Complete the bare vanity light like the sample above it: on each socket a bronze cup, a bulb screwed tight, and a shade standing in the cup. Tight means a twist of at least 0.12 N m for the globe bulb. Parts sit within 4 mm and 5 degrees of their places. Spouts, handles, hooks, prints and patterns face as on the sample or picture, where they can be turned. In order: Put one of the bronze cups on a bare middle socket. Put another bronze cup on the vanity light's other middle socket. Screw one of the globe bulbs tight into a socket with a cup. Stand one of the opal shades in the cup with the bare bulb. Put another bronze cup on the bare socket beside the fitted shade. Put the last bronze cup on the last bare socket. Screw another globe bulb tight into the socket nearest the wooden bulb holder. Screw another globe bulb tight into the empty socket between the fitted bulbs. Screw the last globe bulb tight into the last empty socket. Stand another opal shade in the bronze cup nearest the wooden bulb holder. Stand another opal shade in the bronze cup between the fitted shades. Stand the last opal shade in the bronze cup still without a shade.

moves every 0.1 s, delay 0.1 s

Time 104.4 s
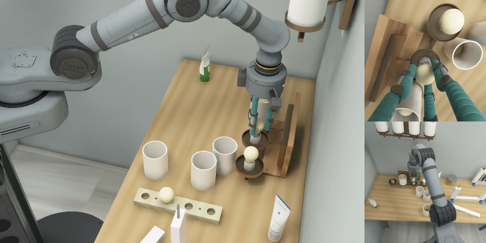C545 R554720470500600500439500421037e503618464

hold
hold
R500503500500523500500
R500503500500546500500
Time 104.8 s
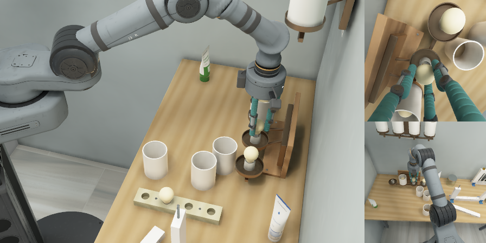C545 R554721470500600500439500421037e503619464

R500503500500556500500
R500503500500557500500
R500503500500557501500
R500503500500557501500
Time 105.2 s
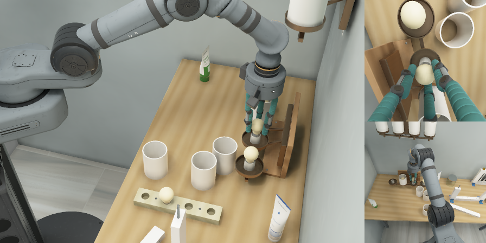C545 R554721470501600500402501482037e503618465

R500503500499557500500
R500503500499557500500
R500503500500557500500
R500503500500558500500
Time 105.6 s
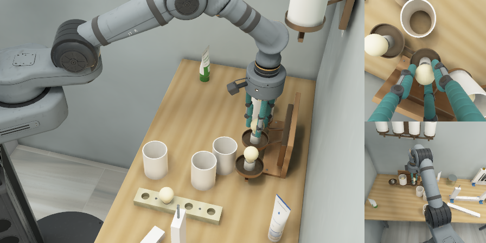C545 R555721470501600500421500561037e503618467

R500503500500558500500
R500503500500557501500
R500503500500557501500
R500503500499557500500
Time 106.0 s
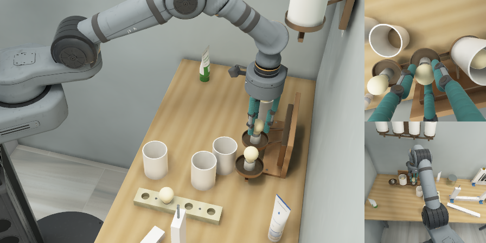C545 R555721470500600500492500600037e503619469

R500502500499557500500
R500502500500557500500
R500502500500557500500
R500502500499557500500
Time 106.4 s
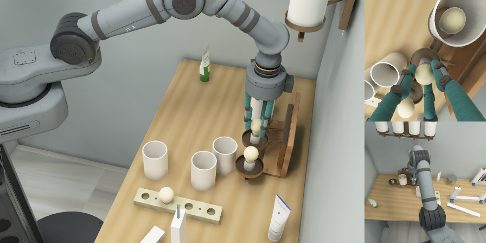C545 R555721470500600500569499572037e502620470

R500502500499557500500
R500502500500557500500
R500502500499558500500
R500502500499557500500
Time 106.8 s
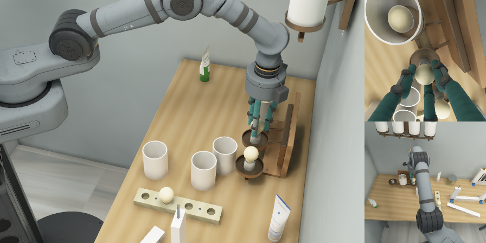C545 R555721470500600501600500497037e502622472

R500502500500557500500
R500502500500557500500
R500502500499558501500
R500502500499558501500
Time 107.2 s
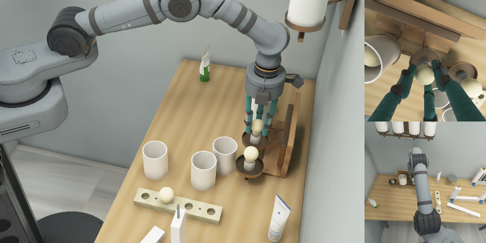C545 R555722470501600500565500424037e501624473

R500502500499557500500
R500502500500553500500
R500502500500534500500
hold
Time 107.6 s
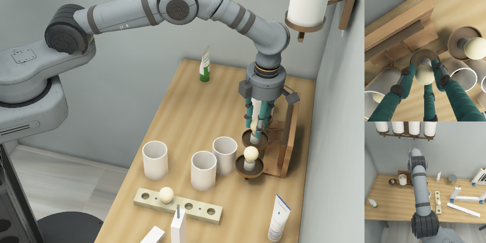C545 R554722470500600501489501401037e500627475

hold
hold
R500502500500500501509
hold
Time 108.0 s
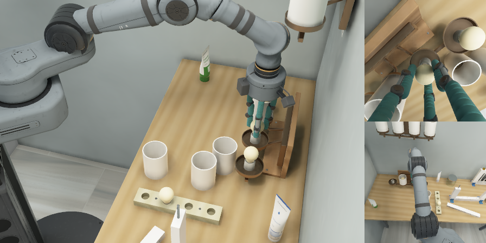C545 R555722470500600500478501402037e500627475

hold
hold
hold
hold
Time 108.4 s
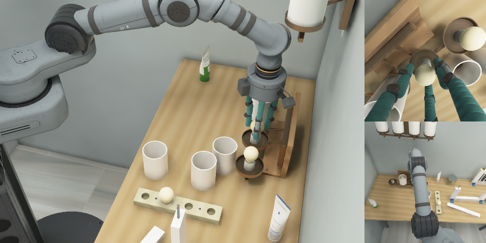C545 R555722470500600500478500403047e500627475

R500500500500488500500
R500500500500465500500
R500500500500449500500
R500499500500444500500
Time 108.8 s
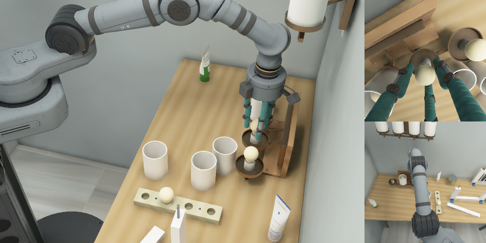C545 R554722470500600500511500401047e500627475

R500499500501444500500
R500500500501444500500
R500500500501444500500
R501500500501444500500
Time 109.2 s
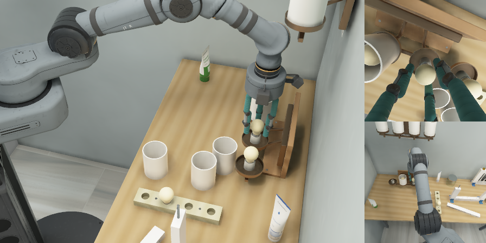C545 R554722470500600500581500441047e501624473

R500500500501443500500
R500500500501443500500
R500500500500444500500
R500500500500444500500
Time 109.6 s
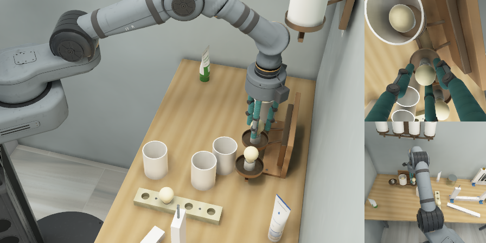C545 R555722470500600500598500521047e502622472

R500500500501444500500
R500500500501444500500
R500500499501443500500
R500500500501443500500
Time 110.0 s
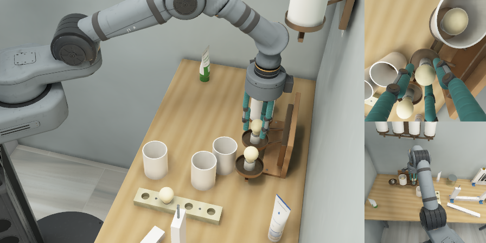C545 R555722470500600500550500586047e503620470

R500500500500444500500
R500500500500444500500
R500500500500443501500
R500500500501444501500
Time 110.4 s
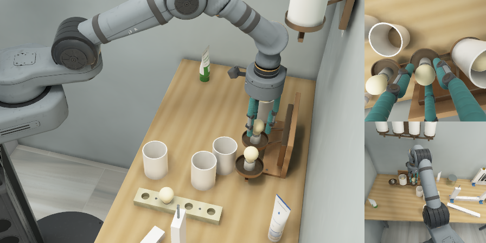C545 R554722470500600500469501595047e503619468

R500500500501444500500
R500500500501444500500
R500500500500443500500
R500500500500444500500
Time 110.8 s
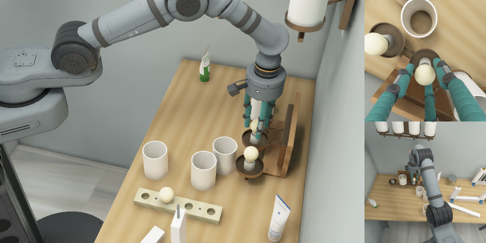C545 R555722470500600500405500531047e504619466

R500500500500444501500
R500500500500444501500
R500501500501443500500
R500500499501443500500
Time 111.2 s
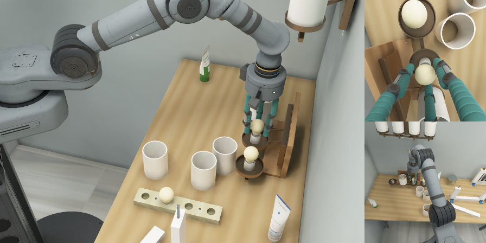C545 R555722470500600500408500460047e504619465

R500500499500456500500
R500500500500479500500
R500500501500494500500
hold
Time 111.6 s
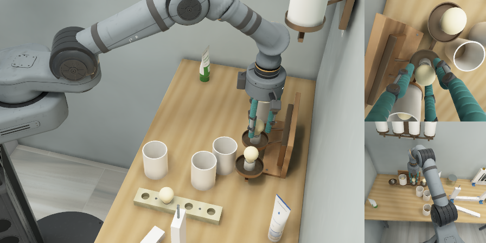C545 R554722470500600500440500420047e504620464

R500500500500501500488
hold
hold
hold
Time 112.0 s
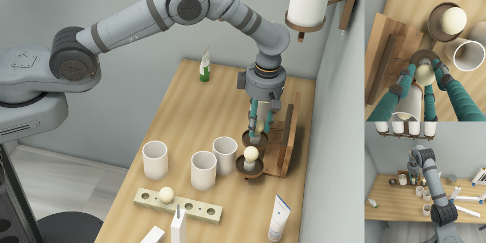C545 R554722470500600500439500421038e504620464

hold
hold
R500500500500512500500
R500500500500534500500
R500500500500551500500
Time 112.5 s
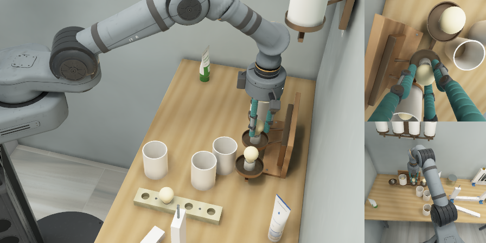C545 R554722470500600500434500425037e504620464

R500500500500556500500
R500500500499556500500
R500500500499557500500
R500500500499557500500
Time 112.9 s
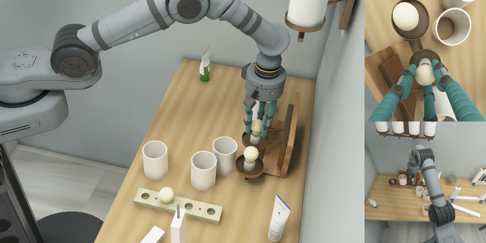C545 R554722470500600500400500493037e504619465

R500500500499557500500
R500500500499556500500
R500500500499556500500
R500500500499556500500
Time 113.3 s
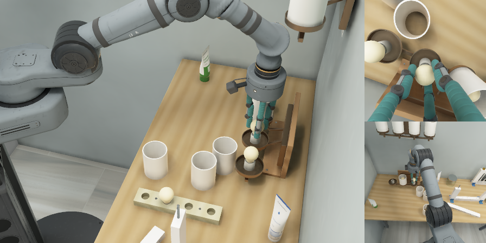C545 R555722470500600501436499577037e504619467

R500500500499556500500
R500500500499557500500
R500500500499557500500e499504509
R500500500499556501500
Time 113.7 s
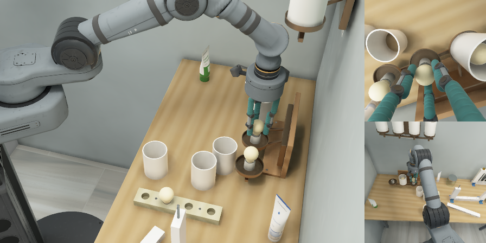C545 R555722470500600501504499600037e503619468

R500500500499556501500
R500500500499557501500
R500500500499557501500
R500500500499556501500
